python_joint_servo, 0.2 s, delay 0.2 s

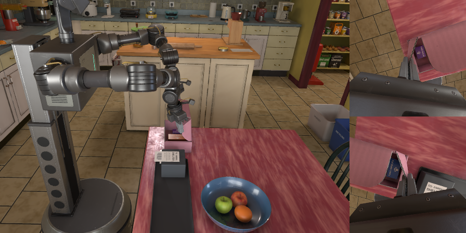R joints 100 18 -112 96 -61 -4 -44, 584 -115 153, 23 10 -97, 52 -85 4, 2. L joints 100 23 -112 100 -63 -6 -42, 576 150 152, 24 -8 -97, -47 -88 -4, 2. Torso joints 715. Base. Camera 553 -1214 832, 0 88 -48, 100 2 3
right.servo_j([1.751, 0.312, -1.960, 1.674, -1.071, -0.072, -0.766])
right.gripper.move(0.002)
left.servo_j([1.745, 0.397, -1.946, 1.744, -1.102, -0.109, -0.736])
left.gripper.move(0.002)
torso.move(0.715)
base.move(0.000, 0.000, 0.000)

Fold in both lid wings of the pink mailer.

right.servo_j([1.742, 0.242, -1.946, 1.723, -1.140, -0.177, -0.323])
right.gripper.move(0.001)
left.servo_j([1.734, 0.326, -1.931, 1.790, -1.173, -0.206, -0.291])
left.gripper.move(0.000)
torso.move(0.713)
